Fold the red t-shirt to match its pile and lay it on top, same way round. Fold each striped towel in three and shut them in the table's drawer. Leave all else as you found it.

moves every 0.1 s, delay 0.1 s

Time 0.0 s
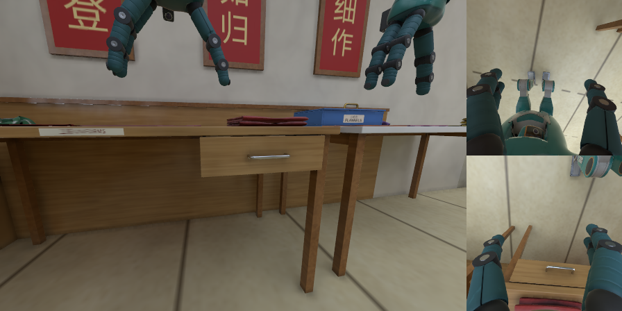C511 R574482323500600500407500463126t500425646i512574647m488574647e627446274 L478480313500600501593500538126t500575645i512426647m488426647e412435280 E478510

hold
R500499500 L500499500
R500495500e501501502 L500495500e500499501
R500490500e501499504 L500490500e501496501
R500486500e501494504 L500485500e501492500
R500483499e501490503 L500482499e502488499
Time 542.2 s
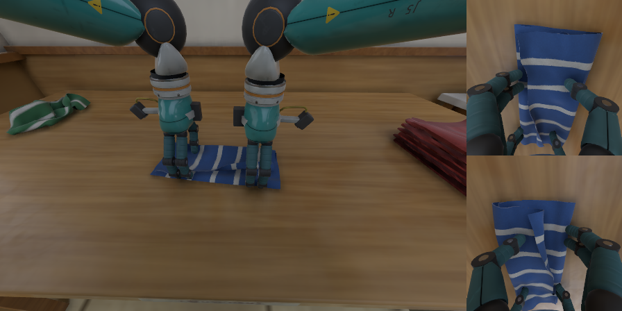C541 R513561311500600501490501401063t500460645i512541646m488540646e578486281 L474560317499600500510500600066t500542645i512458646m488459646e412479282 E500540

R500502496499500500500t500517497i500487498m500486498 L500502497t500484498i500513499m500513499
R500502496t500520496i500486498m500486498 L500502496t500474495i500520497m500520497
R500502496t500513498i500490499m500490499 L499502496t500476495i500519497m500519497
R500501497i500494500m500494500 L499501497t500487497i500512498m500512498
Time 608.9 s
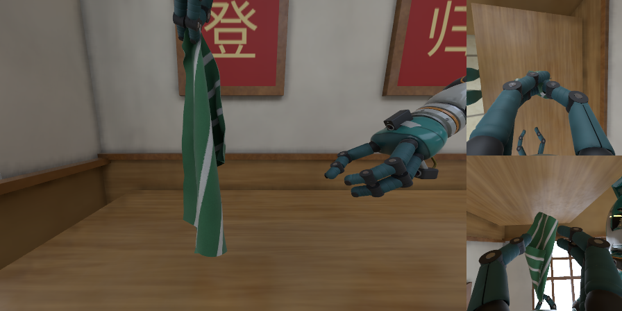C511 R550523315418558501499500400040t500471646i512528647m488528647e625496246 L482462320464590526510476597000t500499642i512501646m488491644e441420264 E500510

hold
hold
hold
hold
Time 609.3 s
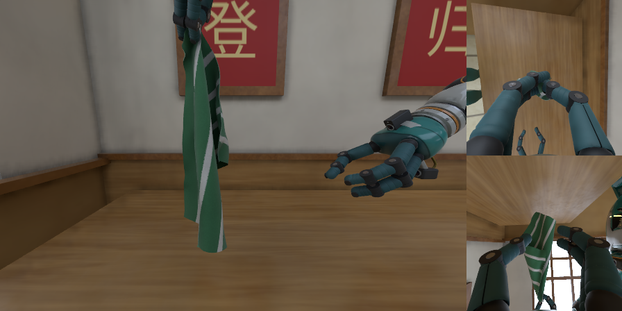C511 R550523315418558501499500400040t500471646i512528647m488528647e625496246 L482462320464590526510476597000t500499642i512501646m488491644e441420264 E500510

hold
hold
hold
B500499500
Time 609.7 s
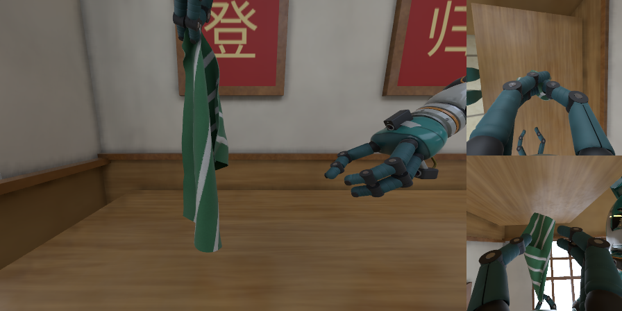C511 R550523315418558501499500400040t500471646i512528647m488528647e625496246 L482462320464590526510476597000t500499642i512501646m488491644e441420264 E500510

B499497500
R501500500 B499493500
B498488500
B498484500
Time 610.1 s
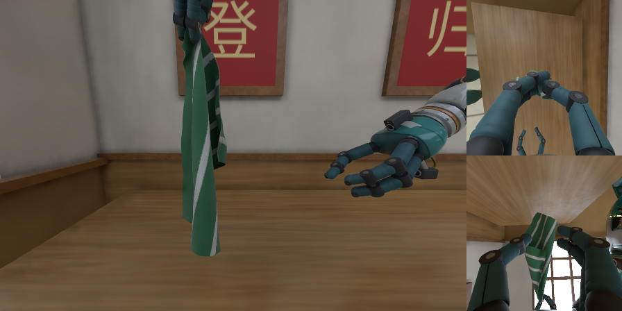C511 R550523315418558501499500400040t500471646i512528647m488528647e625496246 L482463320464590526510476597000t500499642i512501646m488491644e441420264 E500510

B497481500
B496478500
B496474500
B495471500
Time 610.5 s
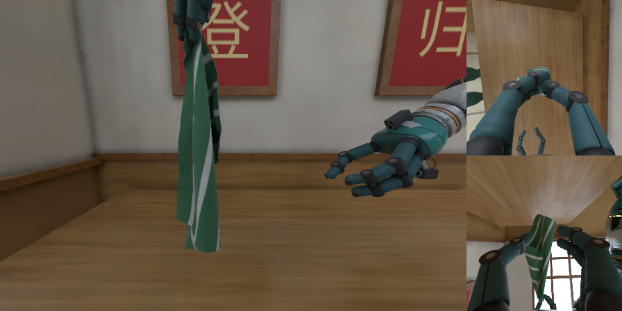C511 R550523315418558501499500400040t500471646i512528647m488528647e625496245 L482463320464590526510476597000t500499642i512501646m488491644e441419264 E500510

B495469500
B495467500
B494465500
B494463500
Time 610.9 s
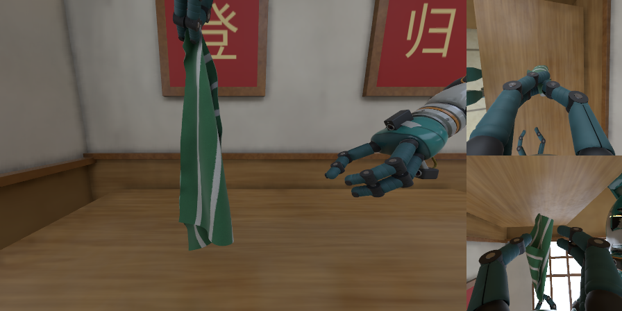C511 R550523315418558501499500400040t500471646i512528647m488528647e625496246 L482462320464590526510476597000t500499642i512501646m488491644e441420264 E500510

B494462500
B494462500
B494462500
B494461500
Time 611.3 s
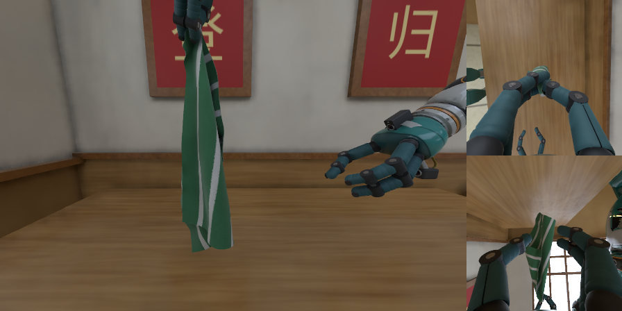C511 R550523315418558501499500400040t500471646i512528647m488528647e625496246 L482462320464590526510476597000t500499642i512501646m488491644e441420264 E500510

B493461500
B493462500
B494464500
B495466500
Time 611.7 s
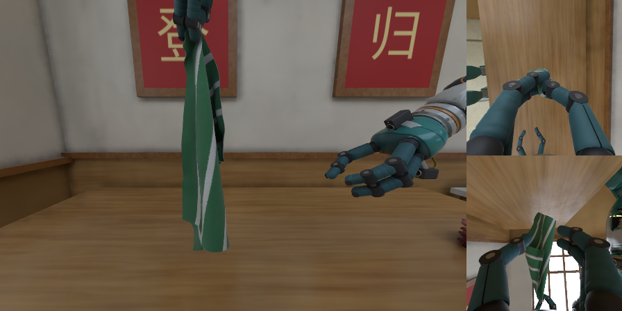C511 R550523315418558501499500400040t500471646i512528647m488528647e624496246 L482462320464590526510476597000t500499642i512501646m488491644e441420264 E500510

B495468500
B495470499
B495472499
B496476500
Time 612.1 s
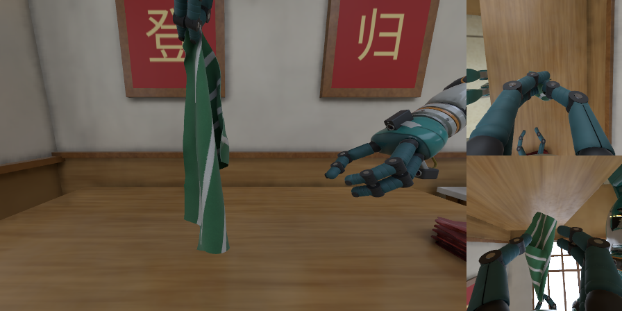C511 R550523315418558501499500400040t500471646i512528647m488528647e625496245 L482463320464590526510476597000t500499642i512501646m488491644e441420264 E500510

B497479500
B497482500
B498486500
B498490500
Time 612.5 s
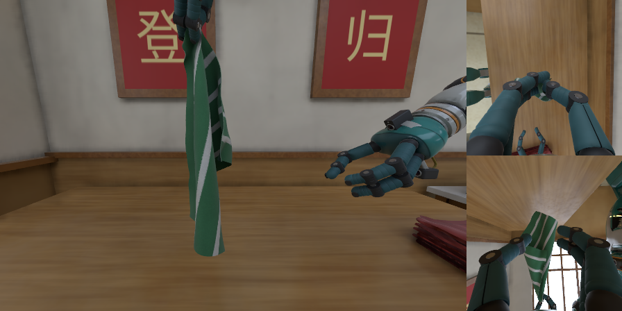C511 R550523315418558501499500400040t500471646i512528647m488528647e625496245 L482463320464590526510476597000t500499642i512501646m488491644e441419264 E500510

B499494500
hold
hold
hold
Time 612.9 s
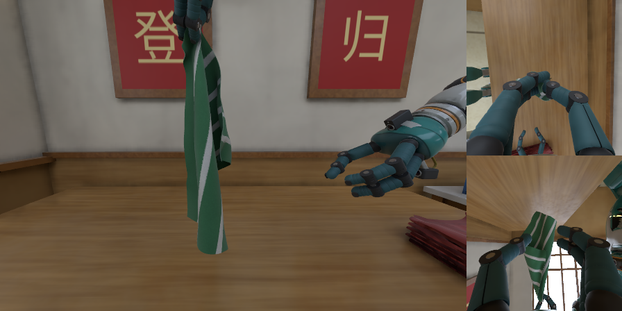C511 R550523315418558501499500400040t500471646i512528647m488528647e625496246 L482462320464590526510476597000t500499642i512501646m488491644e441420264 E500510

hold
hold
hold
hold
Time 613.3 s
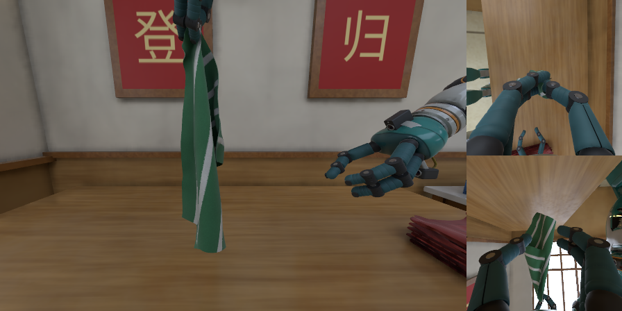C511 R550523315418558501499500400040t500471646i512528647m488528647e625496246 L482462320464590526510476597000t500499642i512501646m488491644e441420264 E500510

hold
hold
hold
hold
